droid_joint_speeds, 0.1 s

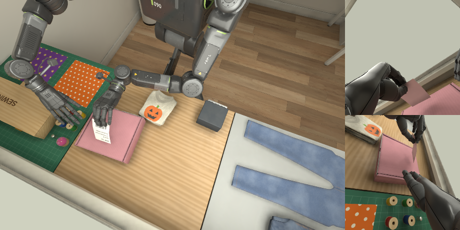R joints 81 36 -97 56 118 -60 -66, 578 -236 112, -3 -12 -99, 26 96 -13, 29, tips 55 104 74, 27 143 96, 5 153 102, -17 145 98, -40 123 85. L joints 34 1 -62 85 -57 -78 80, 561 -15 175, 76 20 -62, -60 -15 -79, 0, tips 15 -43 123, 21 -54 125, 5 -55 125, -12 -52 121, -28 -51 109. Torso joints 327. Base. Camera 571 352 779, -30 -21 -93, -54 84 -1

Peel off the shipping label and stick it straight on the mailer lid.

[0.01, -0.02, 0.01, -0.01, -0.01, -0.01, 0.01, 0.70, 0.000, 0.000, 0.000, 0.000, 0.000, 0.000, 0.000, 0.000, 0.000, 0.000, 0.000, 0.000, 0.000, 0.000, 0.000, -0.02, 0.01, 0.00, 0.03, -0.01, -0.01, -0.01, 1.00, 0.000, 0.000, 0.000, 0.000, 0.000, 0.000, 0.000, 0.000, 0.000, 0.000, 0.000, 0.000, 0.000, 0.000, 0.000, 0.000, 0.000, 0.000, 0.00]
